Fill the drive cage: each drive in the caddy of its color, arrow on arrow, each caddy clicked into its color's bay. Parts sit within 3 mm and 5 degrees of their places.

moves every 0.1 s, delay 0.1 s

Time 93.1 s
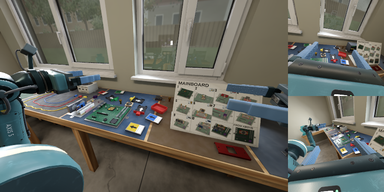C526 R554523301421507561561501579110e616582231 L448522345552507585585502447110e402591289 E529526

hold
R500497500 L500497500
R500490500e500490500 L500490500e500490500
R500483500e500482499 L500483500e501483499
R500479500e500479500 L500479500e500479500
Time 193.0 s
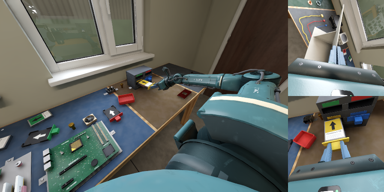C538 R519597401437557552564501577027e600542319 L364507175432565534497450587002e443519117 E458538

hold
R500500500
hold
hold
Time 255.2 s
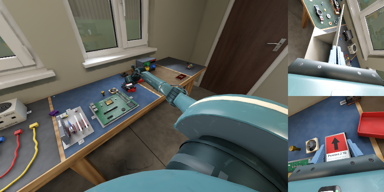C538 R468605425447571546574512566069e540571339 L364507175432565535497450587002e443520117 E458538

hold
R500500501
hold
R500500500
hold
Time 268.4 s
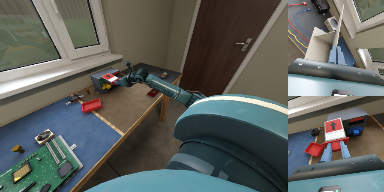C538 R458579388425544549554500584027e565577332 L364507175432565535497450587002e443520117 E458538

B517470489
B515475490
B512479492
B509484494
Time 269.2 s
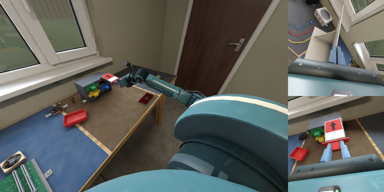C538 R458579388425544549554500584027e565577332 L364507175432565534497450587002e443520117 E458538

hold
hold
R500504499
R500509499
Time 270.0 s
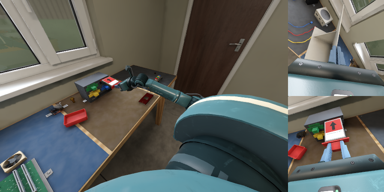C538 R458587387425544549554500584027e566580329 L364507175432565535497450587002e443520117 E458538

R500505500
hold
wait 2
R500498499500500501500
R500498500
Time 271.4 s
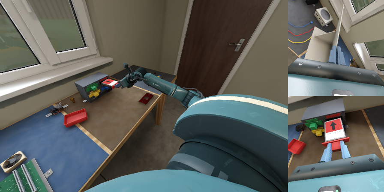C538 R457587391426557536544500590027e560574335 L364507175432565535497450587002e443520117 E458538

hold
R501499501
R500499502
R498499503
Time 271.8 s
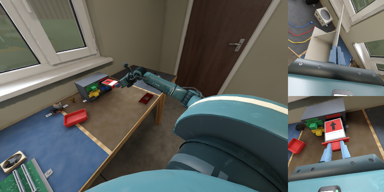C538 R457587392426556536544500590027e560574335 L364507175432565535497450587002e443520117 E458538

R496499503
R495500503
R495499502
R497499502
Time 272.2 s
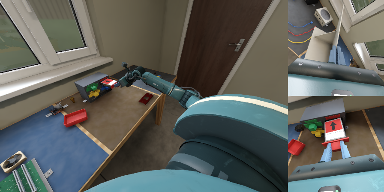C538 R455587393426556536544500590027e558574335 L364507175432565535497450587002e443520117 E458538

R498499502
R500499499
hold
hold
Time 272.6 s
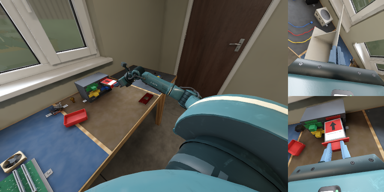C538 R455587393426556536544500590027e558574335 L364507175432565535497450587002e443520117 E458538

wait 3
R501499500
R502500500500500500500
R502501499
R500502499500500499500
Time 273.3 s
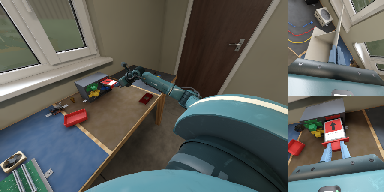C538 R455588393426557536544500590027e558574335 L364507175432565535497450587002e443520117 E458538

R500502500
R500501500499500500500
hold
R500502500
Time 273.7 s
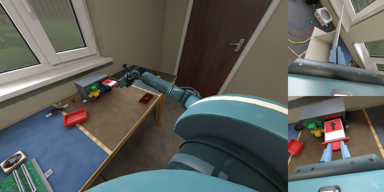C538 R455588393426558536544501590027e558574336 L364507175432565535497450587002e443520117 E458538

R500502500500500499500
hold
R500501500
hold
R500500502499500500500
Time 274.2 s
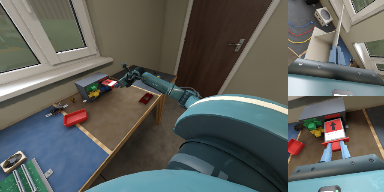C538 R455588393427557536544500590027e558574336 L364507175432565535497450587002e443520117 E458538

R501499503
R501499504
R501499504
R500500503500501501500
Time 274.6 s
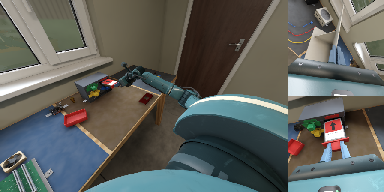C538 R455588394426558536544500590027e557574336 L364507175432565535497450587002e443520117 E458538

R498501502
R496501501501502501500
R495500501501503501500
R495500500500504501500
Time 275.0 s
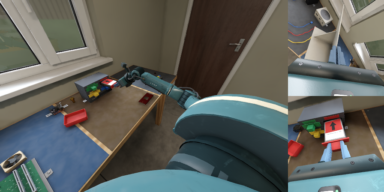C538 R454588394427556538546500589027e556575336 L364507175432565535497450587002e443520117 E458538

R495500500500504501500
R496500500500503500500
R496499500500503500500
R496499499500503500500
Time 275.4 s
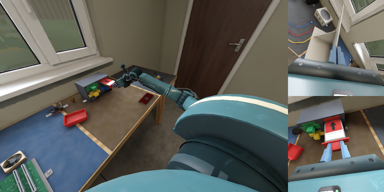C538 R452588394428556541550500587027e554575335 L364507175432565535497450587002e443520117 E458538

hold
hold
R493500504
R486500508500501501500
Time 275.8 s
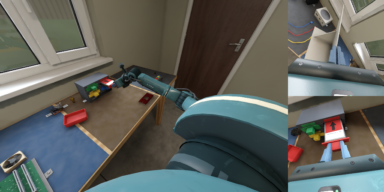C538 R450588395429556542551500586027e552576336 L364507175432565535497450587002e443520117 E458538

R480500511500502501500
R477500513
R476500515500501500500
R475500515501501500500
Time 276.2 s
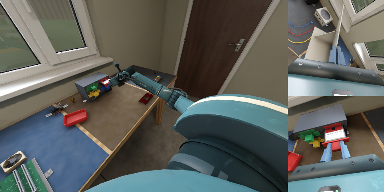C538 R440589400430556544553501585027e540575337 L364507175432565535497450587002e443520118 E458538

R477500514501502501500
R479500512
R485500508
R490500505501500501500
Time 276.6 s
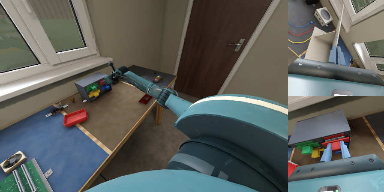C538 R431589405430556545555500584027e529572337 L364507175432565535497450587002e443520117 E458538

R493500504
R491500506501500502500
R490500507
R489500508502500503500
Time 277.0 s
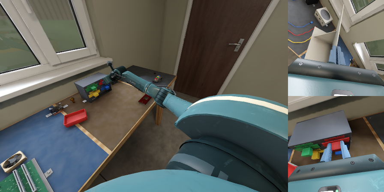C538 R430589406430556545555500584027e527572337 L364507175432565535497450587002e442520118 E458538

hold
hold
hold
R493500505
R497501502501500502513
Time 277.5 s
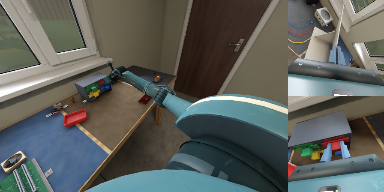C538 R430589406430556545555500584027e527572338 L364507175432565535497450587002e442520118 E458538

R497501502
hold
R496500501
R497500500
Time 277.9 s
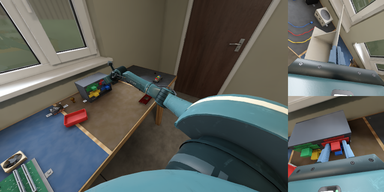C538 R431589406430555546555500584040e528572337 L364507175432565535497450587002e442520118 E458538

R500499498
R506498495
R516495489
R525490485500499500500
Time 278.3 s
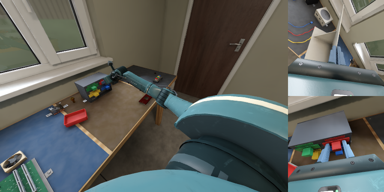C538 R433588404430554546555501584040e534574337 L364507175432565535497450587002e443520117 E458538

R530483482500498500500
R534477479500497500500
R536473477500496500500
R536472477500495500500
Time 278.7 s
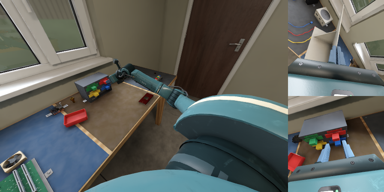C538 R446580396428554544552500585040e551573337 L364507175432565535497450587002e443520117 E458538

R536471477500495500500
R536471477500496499500
R537471477499496499500
R537471477499495499540
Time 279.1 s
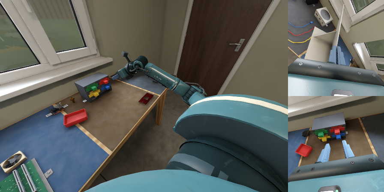C538 R462567386426554540547500588040e568566336 L364507175432565535497450587002e443520117 E458538

R536471477500495500540
R537471477500495500540
R537471477499495499540
R537471477499496499537
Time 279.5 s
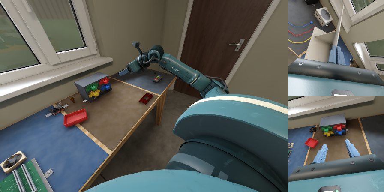C538 R478554376423554534541500591067e585554330 L364507175432565535497450587002e443520117 E458538

R534473478500496500500
R530475479500495499500e540430463
R530475479500495499500e528442461
R533473480499496500500
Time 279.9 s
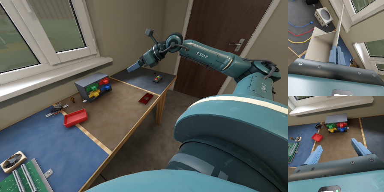C538 R492542367422555530535499594100e602527315 L364507175432565534497450587002e443520117 E458538

R528478483499497500500
R519485488
R510492494500498500500
hold
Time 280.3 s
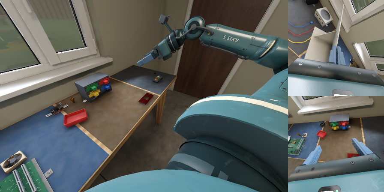C538 R503533360421555527532500595100e607521305 L364507175432565535497450587002e443520117 E458538

hold
hold
hold
B500498495
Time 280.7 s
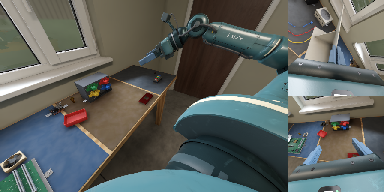C538 R503533360420555526531500595100e607521305 L364507175432565535497450587002e443520117 E458538

B501493483
B503486466
B504479451
R501501501 B505474441
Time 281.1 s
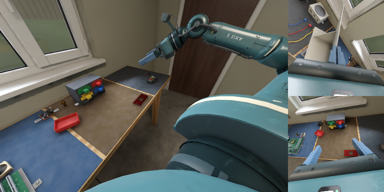C538 R503533360421555526531500595100e608521305 L364507175432565535497450587002e443520118 E458538

B505472435
B504471433
B504473436
B504477444
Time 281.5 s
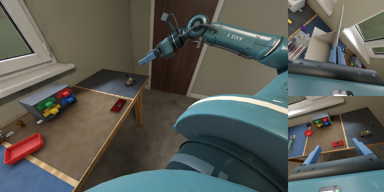C538 R503533360420555526531500595100e607521305 L364507175432565534497450587002e442520117 E458538

B503482456
B502488471
B501495487
B502497491
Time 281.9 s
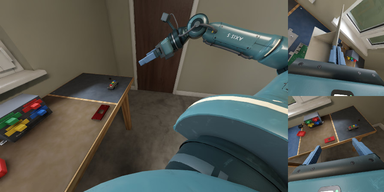C538 R503533360420555526531500595100e607521305 L364507175432565534497451587002e442520117 E458538

B505493480
B509486462
B512480447
B514477437
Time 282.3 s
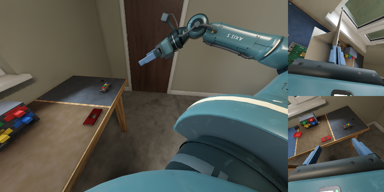C538 R503533360421555526531500595100e607521305 L364507175432565535497450587002e443520117 E458538

B515476433
B515475433
B514477439
B512481448
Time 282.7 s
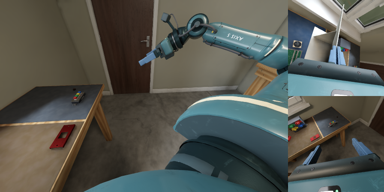C538 R503533360420555526531500595100e607521305 L364507175432565534497451587002e442520117 E458538

B509486460
B505492475
hold
hold
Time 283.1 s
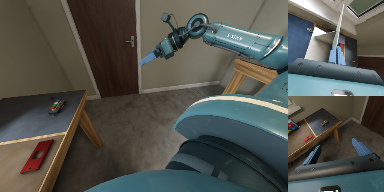C538 R503533360420555526531500595100e607521305 L364507175432565534497451587002e442520117 E458538

hold
hold
hold
hold
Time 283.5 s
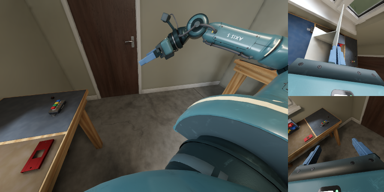C538 R503533360421555526531500595100e607521305 L364507175432565535497450587002e443520117 E458538

hold
E510499
E533498
E565496
E597494
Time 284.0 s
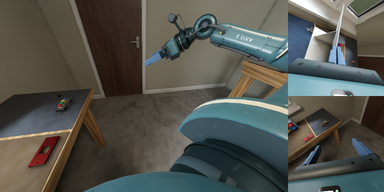C538 R519533359424555535542500591100e616521292 L359507192437565542507450587002e430520125 E465538

E623493
E641492
E647492
E643492
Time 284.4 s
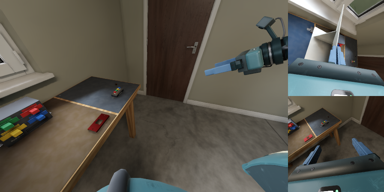C536 R589534328455555571585500553100e634522220 L364508275470565570553450569002e387521180 E498536

E626493
E600494
E565496
hold
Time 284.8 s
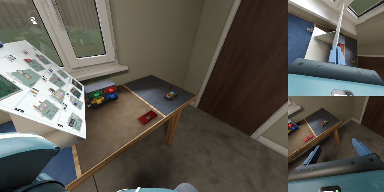C534 R627534276493555583600500508100e617523159 L402509333505565576579450537002e380522238 E525534

hold
hold
hold
hold
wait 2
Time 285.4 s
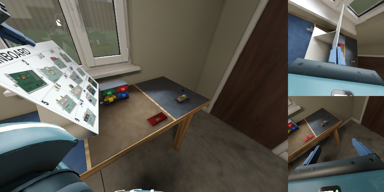C534 R629534271497555584600500504100e613523154 L408509338509565576580450533002e381522244 E528534

L502495501500502499500
L506490503500506499500
L513485507501510500500
L520482512501513500500
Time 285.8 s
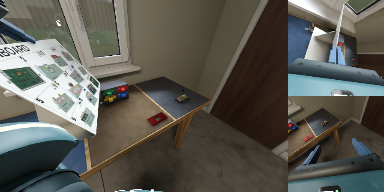C534 R629534271497555584600500504100e614523154 L411505340516565574583451526002e380520248 E528534

L526483516501515499500
L531487519501516499500
L535492523501517499500
L538496525501517499500
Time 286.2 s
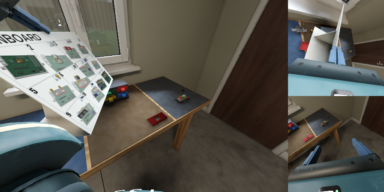C534 R629534271497555584600500504100e614523154 L424499348533565568587451504002e381516263 E528534

L540499526501517499500
L541501526500517499500
L541504526500517499500
L541506525501516499500
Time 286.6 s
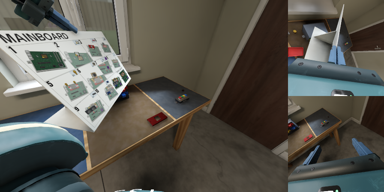C534 R629534270497555584600500504100e613523154 L442500360550565557585451481002e386512278 E528534

L540509525501516499500
L540511525500516499500
L540513526500516499500
L539516525501516500500
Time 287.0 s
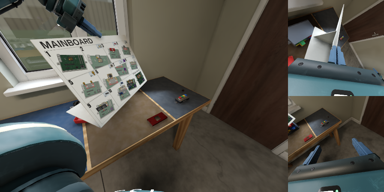C534 R629534270497555584600500504100e613523154 L460505371563565543577450460002e394506289 E528534

L537519523501516500500
L535521522500515500500
L533525520500515500500
L531529519500515500500
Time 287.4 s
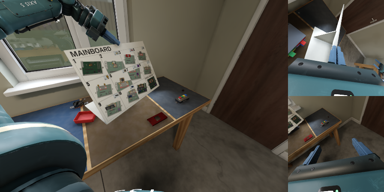C534 R629534270497555584600500504100e613523154 L476515381572565527565451442002e405503302 E528534

L527533516500515500500
L524536514500514500500
L518539510500512500500
L512541506499511500500
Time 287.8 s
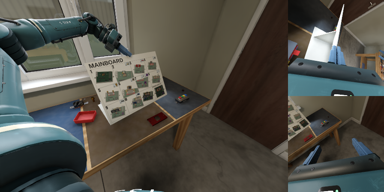C534 R629534270497555584600500504100e613523154 L486531388576564511551452429002e415507313 E528534

L506539502499508500500
L503534501499504500500
L500529499
L499525499
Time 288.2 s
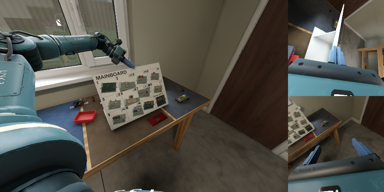C534 R629534270497555584600500504100e613523154 L488547389577564505545451425002e416513317 E528534

L499519499
L500515499500501500500
L500514499
L500516499
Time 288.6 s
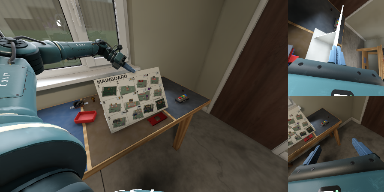C534 R629535271497555584600500504100e613523155 L488551389578563505545451426002e415515318 E528534

hold
hold
L500510499
L500506499499501503540
L500505499499501503540
